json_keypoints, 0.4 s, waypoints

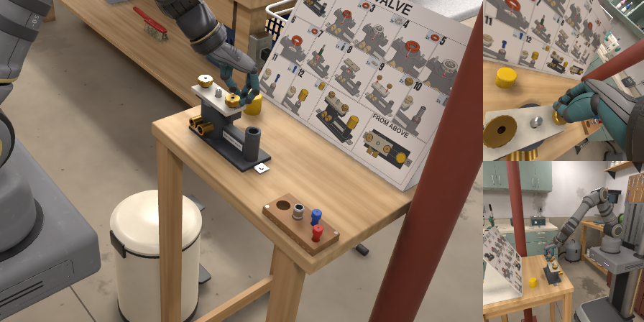R 536 46 104, 1 0 -100, 68 -74 1, 0, tips 23 42 100, 19 45 105, 5 51 105. Base. Camera -52 -610 644, 54 57 -62, 77 -64 7
{"arm": {"points": [534.5, 45.2, 223.6, 529.4, 53.1, 103.6, 542.9, 38.4, 103.7], "thumb": [23.3, 41.9, 99.7], "index": [19.2, 45.3, 105.0], "middle": [5.3, 50.6, 105.0]}, "base": [0.0, 0.0, 0.000]}

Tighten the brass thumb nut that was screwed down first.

{"arm": {"points": [530.3, 47.2, 222.9, 512.1, 68.0, 103.0, 549.7, 27.8, 102.9], "thumb": [13.4, 12.9, 103.4], "index": [20.2, 63.7, 106.0], "middle": [5.6, 65.2, 105.0]}, "base": [0.2, 0.0, 0.000]}
